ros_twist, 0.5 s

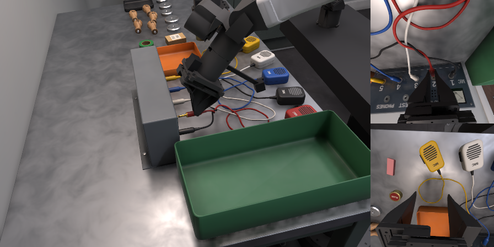R 400 -301 82, -2 -3 -100, -1 100 -3, 75. L 546 39 56, 62 5 -78, -7 100 0, 11. Camera 622 608 526, -6 -75 -66, -99 14 -7

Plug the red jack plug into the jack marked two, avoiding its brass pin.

right_twist: {linear: {x: 0.000, y: 0.000, z: 0.000}, angular: {x: 0.00, y: 0.00, z: 0.00}}
right_gripper: {position: 0.075}
left_twist: {linear: {x: 0.025, y: 0.001, z: 0.000}, angular: {x: -0.01, y: 0.00, z: -0.01}}
left_gripper: {position: 0.001}
